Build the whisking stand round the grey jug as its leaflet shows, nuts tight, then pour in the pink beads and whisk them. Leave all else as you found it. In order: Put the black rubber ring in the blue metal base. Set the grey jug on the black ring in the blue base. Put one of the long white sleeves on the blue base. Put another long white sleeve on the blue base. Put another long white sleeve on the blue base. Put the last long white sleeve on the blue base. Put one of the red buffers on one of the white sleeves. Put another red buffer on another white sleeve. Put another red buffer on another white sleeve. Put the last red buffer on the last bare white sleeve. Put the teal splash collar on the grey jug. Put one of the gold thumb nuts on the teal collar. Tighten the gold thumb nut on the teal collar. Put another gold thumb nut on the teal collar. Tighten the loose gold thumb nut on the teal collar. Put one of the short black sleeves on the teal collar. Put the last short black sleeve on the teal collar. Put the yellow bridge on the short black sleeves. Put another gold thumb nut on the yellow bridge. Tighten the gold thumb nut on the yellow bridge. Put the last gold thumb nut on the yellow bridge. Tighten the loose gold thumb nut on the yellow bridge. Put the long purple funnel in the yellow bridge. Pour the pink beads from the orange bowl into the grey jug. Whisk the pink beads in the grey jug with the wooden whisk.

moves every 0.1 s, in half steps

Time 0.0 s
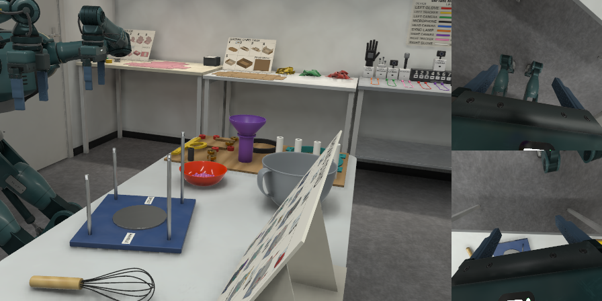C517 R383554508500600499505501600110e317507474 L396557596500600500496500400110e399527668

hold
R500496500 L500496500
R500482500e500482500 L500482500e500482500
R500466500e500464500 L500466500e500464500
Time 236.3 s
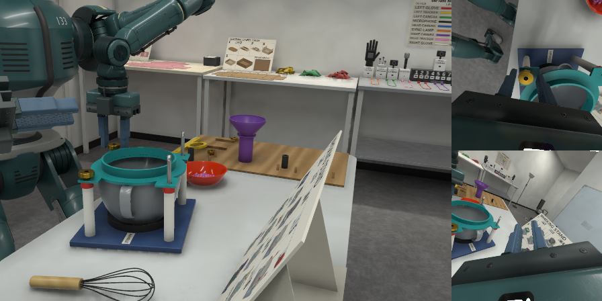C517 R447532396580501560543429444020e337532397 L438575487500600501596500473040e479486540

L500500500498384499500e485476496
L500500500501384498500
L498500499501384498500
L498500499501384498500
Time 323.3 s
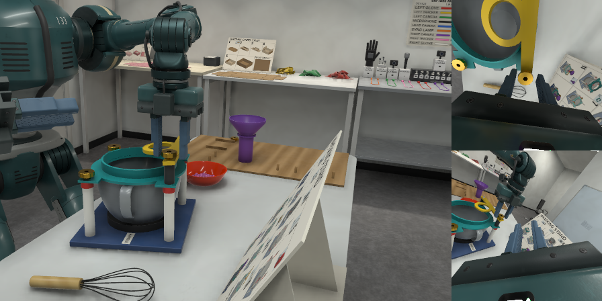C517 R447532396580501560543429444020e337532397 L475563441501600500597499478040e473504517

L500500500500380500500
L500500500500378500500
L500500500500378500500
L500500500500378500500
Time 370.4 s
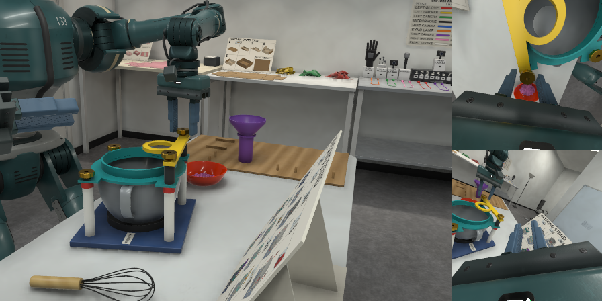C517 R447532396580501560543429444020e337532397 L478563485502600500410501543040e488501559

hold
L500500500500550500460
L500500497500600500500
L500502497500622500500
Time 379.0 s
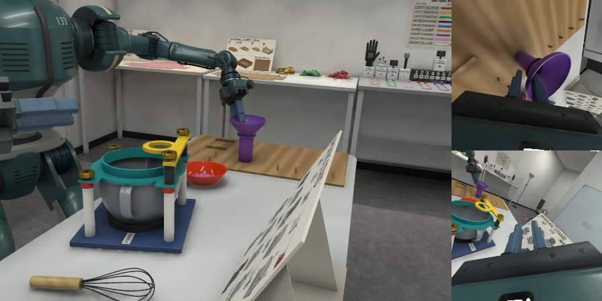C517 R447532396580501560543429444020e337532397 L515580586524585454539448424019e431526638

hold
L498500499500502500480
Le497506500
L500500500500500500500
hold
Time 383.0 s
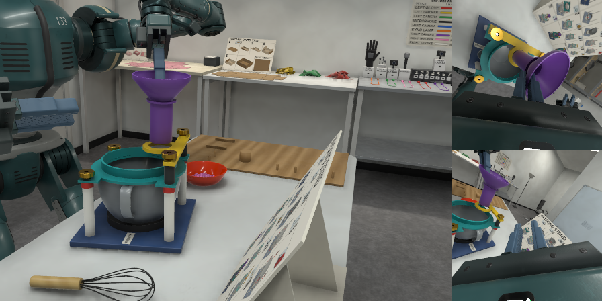C517 R447532396580501560543429444020e337532397 L466534473511585449518448416007e487500571

L497504498495500496500
L500504497
L498506499
L498508499498500499500
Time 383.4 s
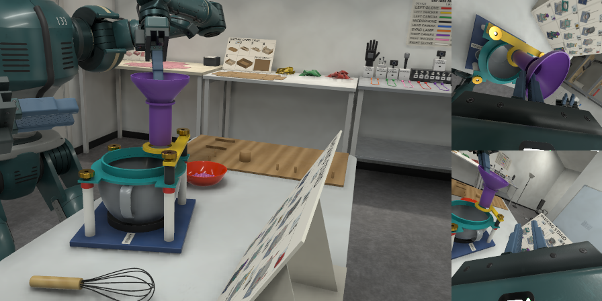C517 R447532396580501560543429444020e337532397 L465535473512584448517446418007e488501571

L500510500
L500510500
L500510500
L500508500
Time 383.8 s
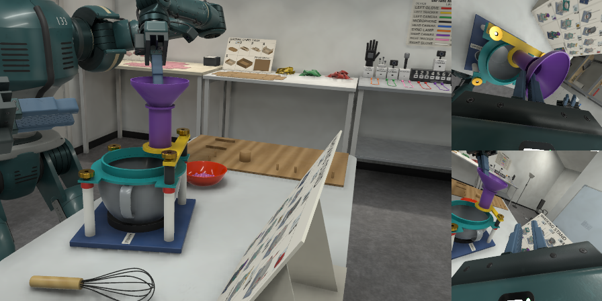C517 R447532396580501560543429444020e337532397 L465538473513584447517446418006e488502571

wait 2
L500500500
hold
L500502500
L500512500
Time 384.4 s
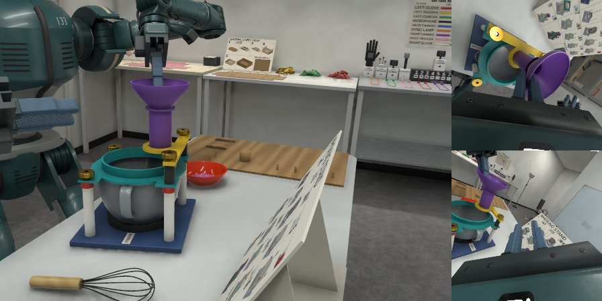C517 R447532396580501560543429444020e337532397 L465539473513584447517445418006e488502571

L500526500
L500542500
L500556500
L500562500
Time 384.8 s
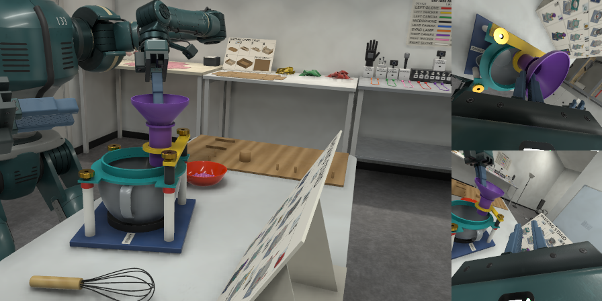C517 R447532396580501560543429444020e337532397 L465548473513584447517445418006e489506571

L500560500
L499548502
L499534502
L500518500502498501500
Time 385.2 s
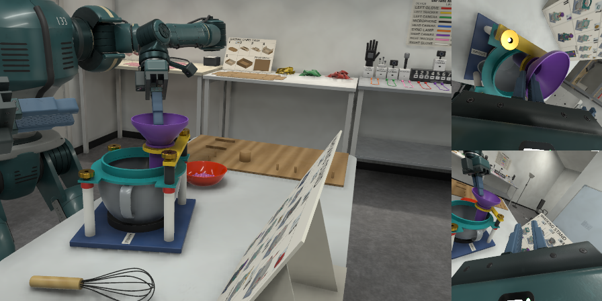C517 R447532396580501560543429444020e337532397 L465558473513584447517446418006e489511571

hold
hold
hold
L500500500500500500514
L500500500500500500511
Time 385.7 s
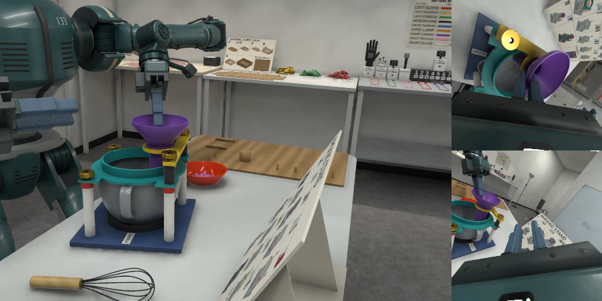C517 R447532396580501560543429444020e337532397 L465558473513584447518446418008e489512571

hold
hold
hold
hold
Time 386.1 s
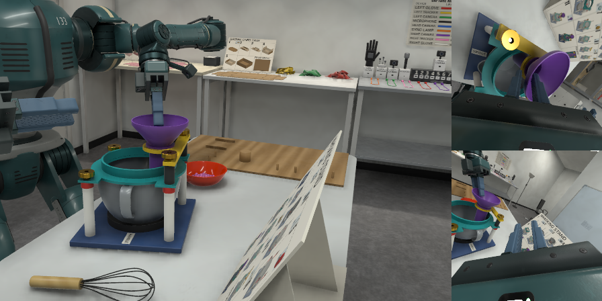C517 R447532396580501560543429444020e337532397 L465558473513584447518446418020e489512571

hold
hold
hold
L497486510e497486510
L493466522
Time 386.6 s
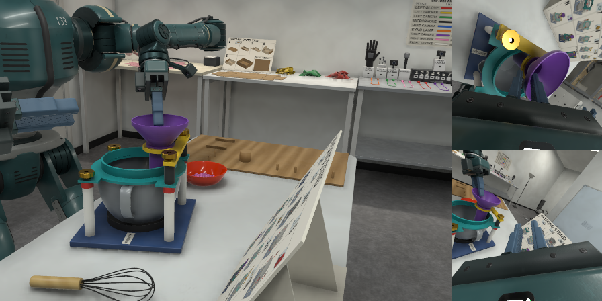C517 R447532396580501560543429444020e337532397 L465557473513584447518446418018e489511572

L490442540500502500500
L491428556502504501500
L497436578503506502500
L504454595503506502500
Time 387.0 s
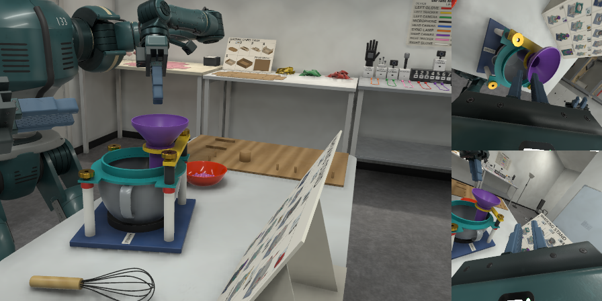C517 R447532396580501560543429444020e337532397 L464545482512584447517446417018e486506583

L516486609504508501500
L526514616506510502500
L533540617506512502500
L535556613506512502500
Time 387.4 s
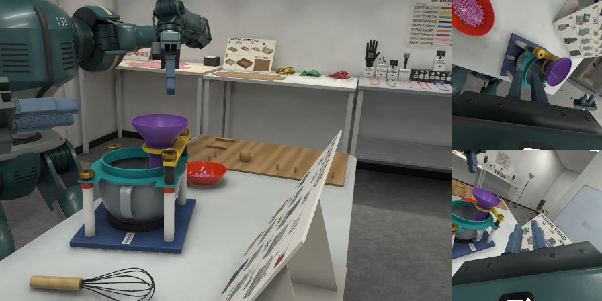C517 R447532396580501560543429444020e337532397 L469545508507586449511449415018e474512610

L537568607509512502500
L539572601509512502500
L541578595507512500500
Re500500500 L539582591506512502500e424514548
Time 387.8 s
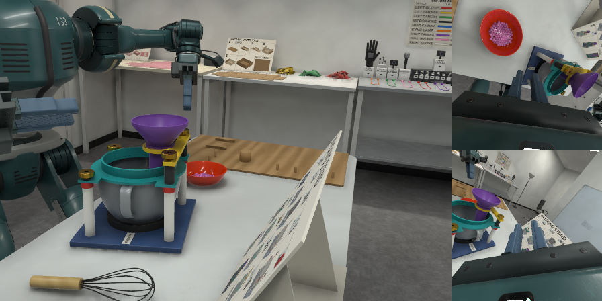C517 R447532396580501560543429444020e337532397 L478560530502588453504453412018e455518628

L539588589506510502500
L539590581506510499500
L534592568506510499500
L529588551
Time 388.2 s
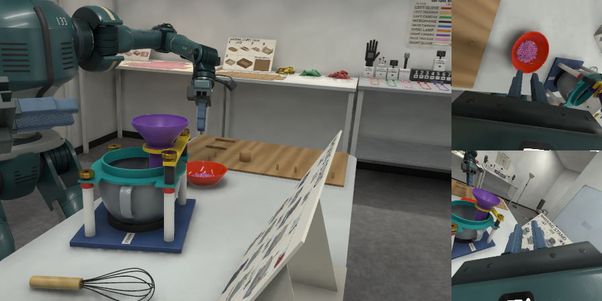C517 R447532396580501560543429444020e337532397 L486579547498590456497456410018e446518634

L520570527503504500500
L511550508
L504526498
hold
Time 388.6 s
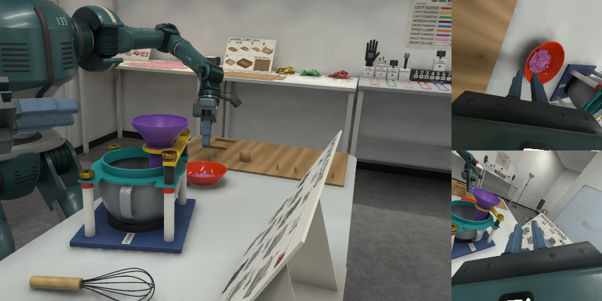C517 R447532396580501560543429444020e337532397 L489590550497590457495457410018e448518632

hold
L500498500
hold
hold
L501514496
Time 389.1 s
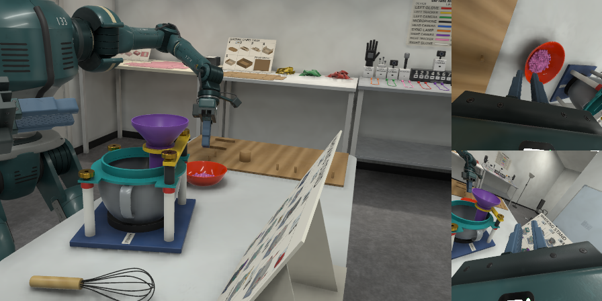C517 R447532396580501560543429444020e337532397 L489591550498590458495457410018e448518632

L503532490
L502548481
L502554477501498498500
L501550478
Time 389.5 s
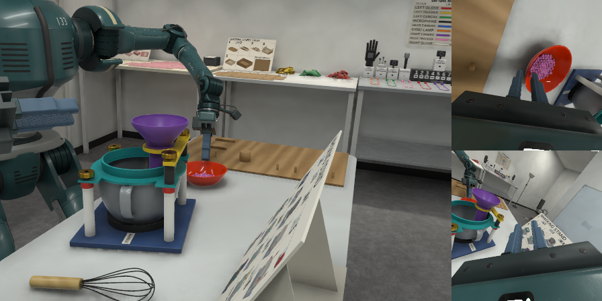C517 R447532396580501560543429444020e337532397 L489601546498591458496458409018e454518629

L500538483
L499522492
L500506497
hold
hold
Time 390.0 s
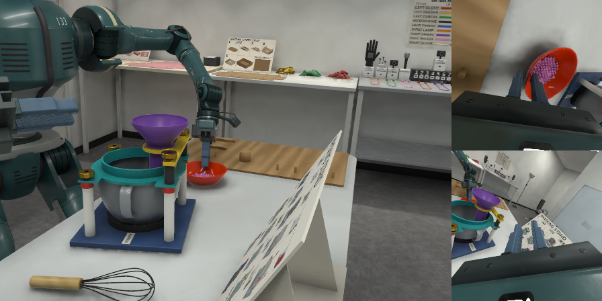C517 R447532396580501560543429444020e337532397 L489605544498591458496458409018e458519626

L500500500500500500482
hold
hold
hold
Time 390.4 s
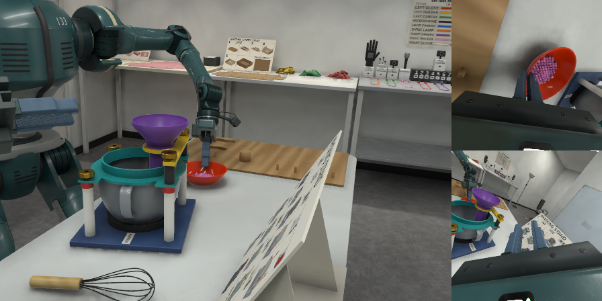C517 R447532396580501560543429444020e337532397 L489604544498590457496457410003e458519626

hold
hold
hold
hold
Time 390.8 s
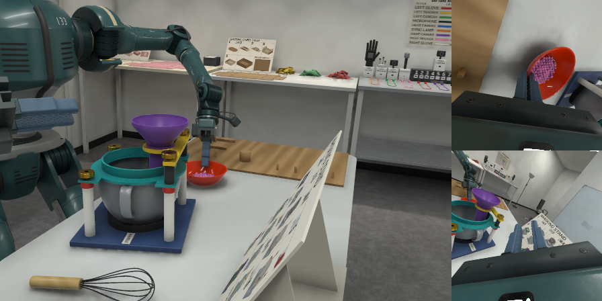C517 R447532396580501560543429444020e337532397 L489604544498590457496457410003e457519627

L500490503
L499474502
L498452496
L496436492499500502500
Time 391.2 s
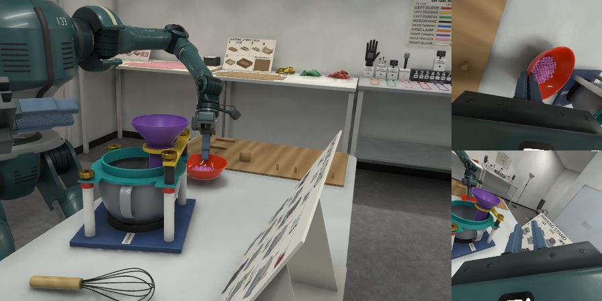C517 R447532396580501560543429444020e337532397 L489599544499591458496458409003e456518628

L490420483499502504500e483502510
L485412474e490506503
L479410464500500503500e504504498
L475412456499500504500e517498490
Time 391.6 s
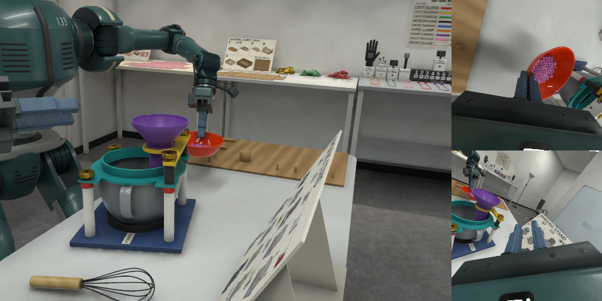C517 R447532396580501560543429444020e337533397 L485579538496591458497458409003e454519629

L470416450500500507500e530498480
L466418445
L464422441501500506500
L464424438501500506500
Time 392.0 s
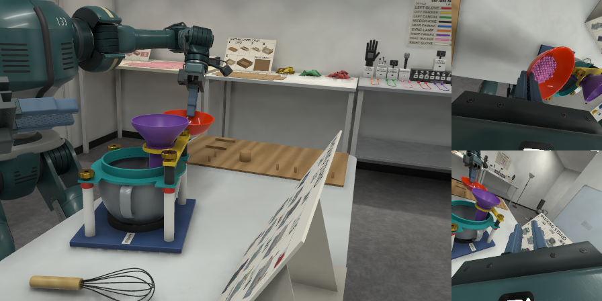C517 R447532396580501560543429444020e337533397 L478561527493591459499459409003e461518624

L462426437500500507500
L461430436
L460432433499500504500e555468433
L460436430500502507500e553462429
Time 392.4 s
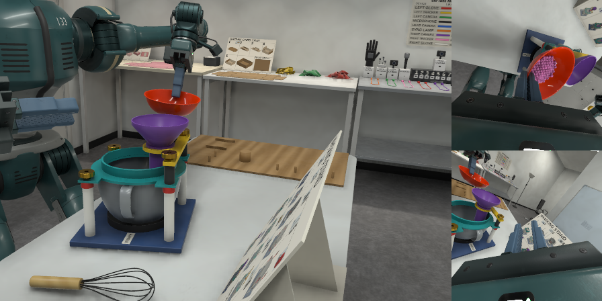C517 R447532396580501560543429444020e337533397 L469546513489591459500459409003e473513612

L458438426e550460423
L458442426498500506500e541458421
L456446425499500504500
L453450423499500504500
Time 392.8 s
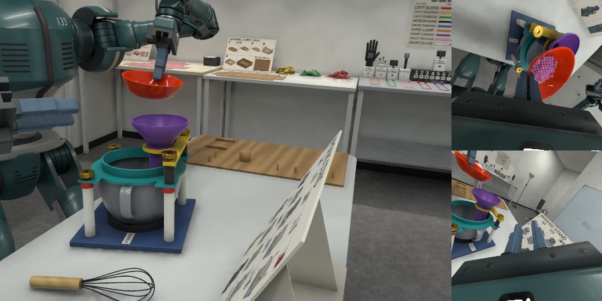C517 R447532396580501560543429444020e337533397 L460534497486590460501460409003e482504594

L453462423499500504500
L455474424499500504500
L462494434499500504500
L468512446e506484445
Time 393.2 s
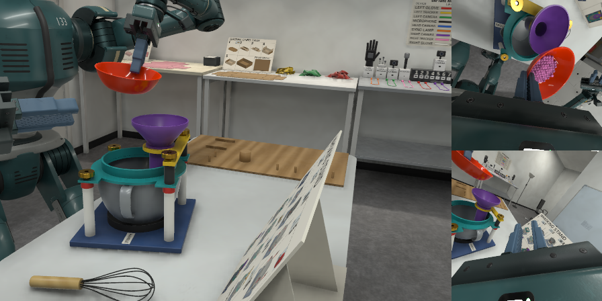C517 R447532396580501560543429444020e337533397 L450531482483590460503460408003e486497575

L477534463
L485546476499500502500
L491546488
L496534495
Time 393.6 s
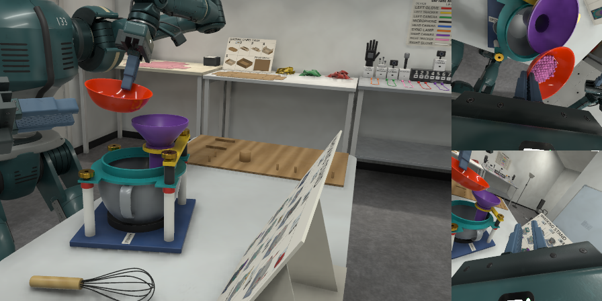C517 R447532396580501560543429444020e337532397 L447540478482590460503460408003e487498569

L500518500
L500508500
hold
L500500500
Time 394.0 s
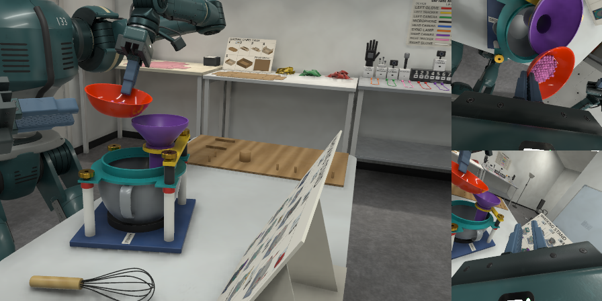C517 R447532396580501560543429444020e337532397 L447541478482590460503460409003e487499569

hold
hold
L502496501493498510500
L502494501487496518500
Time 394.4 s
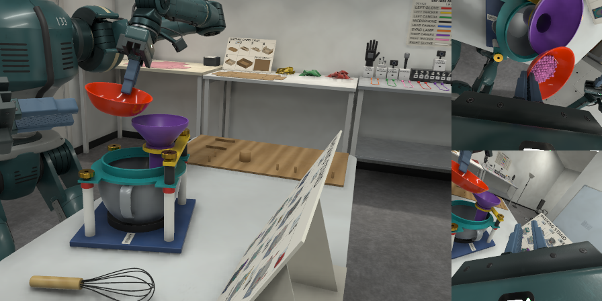C517 R447532396580501560543429444020e337532397 L447541478479588457506457410003e487500570

L503494502490498527500
L502492501497500535500
L503492500500500537500
L504492501501500538500
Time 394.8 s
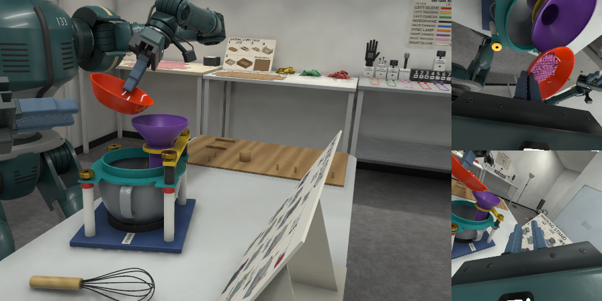C517 R447532396580501560543429444020e337532397 L448539478459579455517458411003e488507576

L506494499500500537500
L506494499499500534500
L507494500502500531500
L507494500501500528500
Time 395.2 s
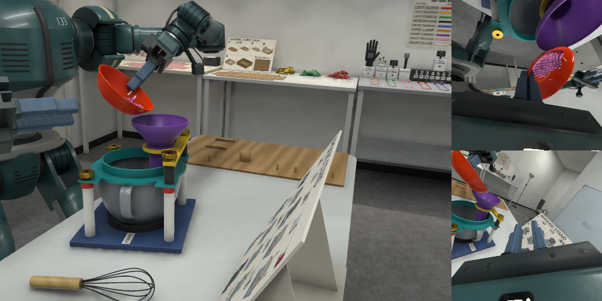C517 R447532396580501560543429444020e337532397 L449538478440567456527465410003e488513577

L508494499500500527500
L508496499499500524500
L507496500502500521500e503510500
L506496499501500518500
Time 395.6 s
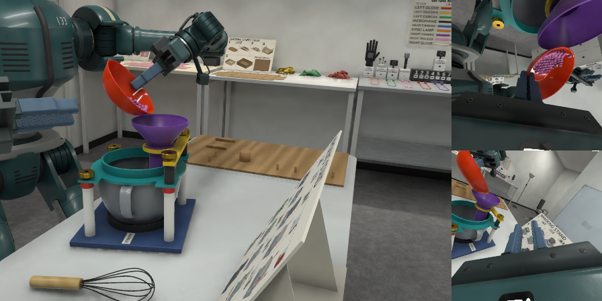C517 R447532396580501560543429444020e337532397 L451537478430556456532470410003e489517577

L506498499500500517500
L506500499499500514500
L506498499499500514500
L504498501499500514500
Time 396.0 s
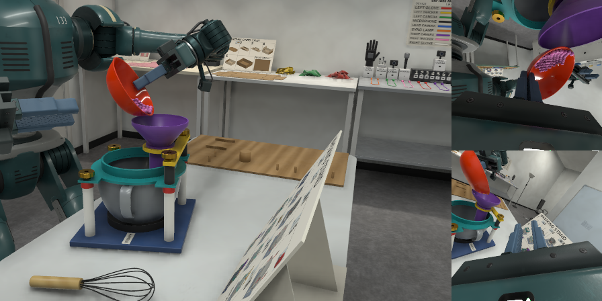C517 R447532396580501560543429444020e337532397 L452537478424549456535474410003e488520577

L506498499499500514500
L507498500502500514500
L506500499502500514500
L506500499499500514500
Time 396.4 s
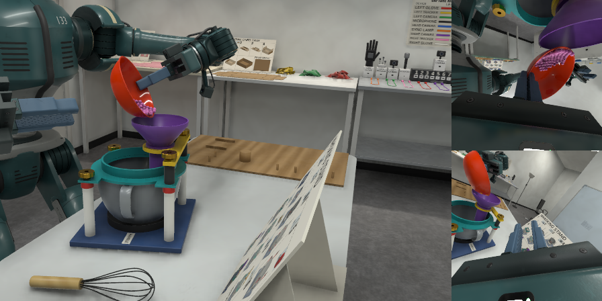C517 R447532396580501560543429444020e337532397 L453537478420541457538478410003e488522577

L504498501499500514500
L507498500499500514500
L507498500500500513500
L507498500499500514500
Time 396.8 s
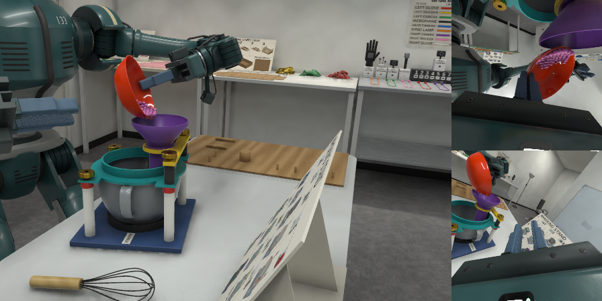C517 R447532396580501560543429444020e337532397 L455536478416532457540483410003e488525576

L506496499499500514500
L506496499501500516500
L508496499502500514500
L507496500500500513500
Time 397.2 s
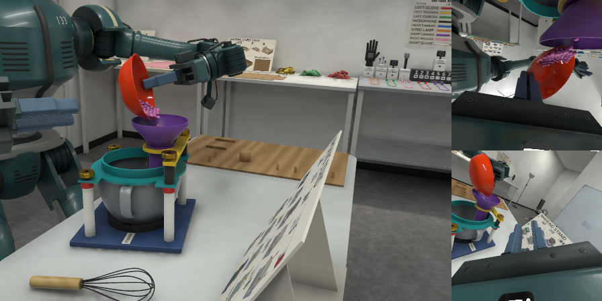C517 R447532396580501560543429444020e337532397 L456536477413523457542488410003e488527576

L507496500499500514500
L507496500499500514500
L508496499499500514500
L508496499501500516500
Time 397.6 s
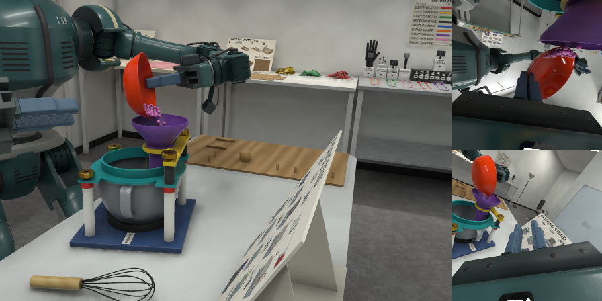C517 R447532396580501560543429444020e337532397 L458535477411513457543492410003e488530575

L507496500501502516500
L510496500500500517500
L510498500501500518500
L510498500501500518500
